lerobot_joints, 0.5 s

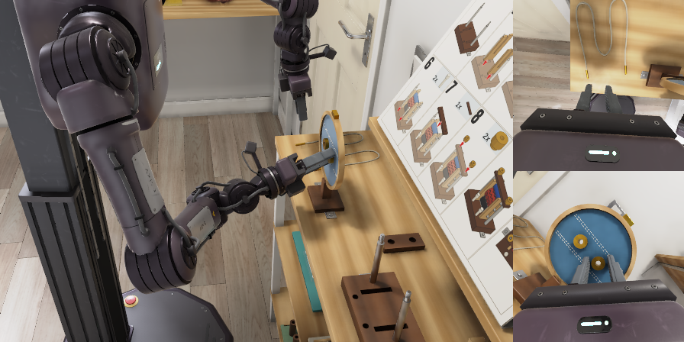R joints 21 26 -90 93 65 3 -28, 470 32 146, 89 41 20, 8 -57 82, 33. L joints 65 62 -75 117 -84 -22 149, 431 256 125, 17 2 -99, 13 -99 0, 24. Torso joints 775. Base. Camera 313 -899 809, 0 80 -60, 100 0 1
{"right_j1.pos": 20.6, "right_j2.pos": 26.0, "right_j3.pos": -90.0, "right_j4.pos": 93.1, "right_j5.pos": 64.7, "right_j6.pos": 2.5, "right_j7.pos": -27.6, "right_grip.pos": 30, "left_j1.pos": 65.5, "left_j2.pos": 62.2, "left_j3.pos": -74.9, "left_j4.pos": 116.6, "left_j5.pos": -83.8, "left_j6.pos": -21.8, "left_j7.pos": 148.9, "left_grip.pos": 22, "t1.pos": 774.8, "forward.pos": 0.0, "left.pos": 0.0, "turn_left.pos": 0.0}

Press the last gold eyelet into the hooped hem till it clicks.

{"right_j1.pos": 19.7, "right_j2.pos": 26.3, "right_j3.pos": -90.6, "right_j4.pos": 94.8, "right_j5.pos": 65.6, "right_j6.pos": 2.8, "right_j7.pos": -29.3, "right_grip.pos": 30, "left_j1.pos": 65.4, "left_j2.pos": 62.2, "left_j3.pos": -74.9, "left_j4.pos": 116.6, "left_j5.pos": -83.8, "left_j6.pos": -21.8, "left_j7.pos": 148.9, "left_grip.pos": 22, "t1.pos": 774.8, "forward.pos": -0.1, "left.pos": 0.0, "turn_left.pos": 0.0}
